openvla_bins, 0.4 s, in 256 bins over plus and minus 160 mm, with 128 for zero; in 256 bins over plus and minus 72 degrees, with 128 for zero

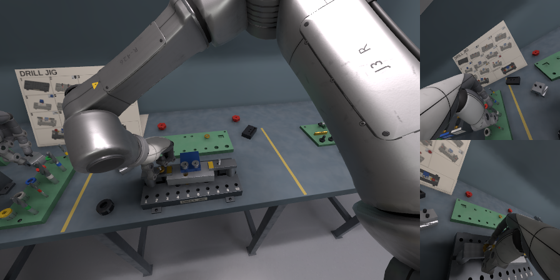R -144 84 464, 1 74 68, 36 -63 68, 6, tips 17 35 123, 18 67 124, 7 47 72, -11 45 64. L -437 33 373, 0 75 66, 38 61 -69, 6, tips 16 -34 134, 17 -67 135, 7 -47 80, -11 -43 71. Base. Head -9 41. Camera 464, 0 -75 -66

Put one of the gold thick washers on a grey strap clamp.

128 129 129 128 128 128 0 128 128 128 128 129 128 128 128 128 128 128 128 128 128 128 128 128 128 16 128 128 128 128 128 128 128 128 128 128 128 128 128 128 128 128 128
